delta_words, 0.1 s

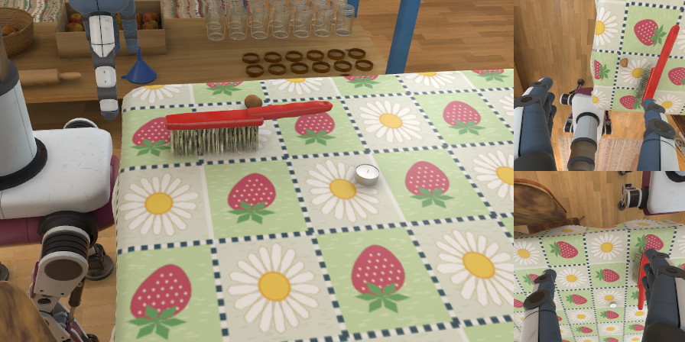R -158 335 587, 0 100 0, -16 0 99, 126, tips 0 -75 145, 23 74 147, 0 74 147, -23 74 147. L -26 332 980, 0 100 0, 16 0 -99, 126, tips 0 76 145, 23 -74 147, 0 -74 147, -23 -74 147. Camera 581, 3 63 77, 100 -4 0

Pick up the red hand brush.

Rt500501500i500499500m500499500r500499500
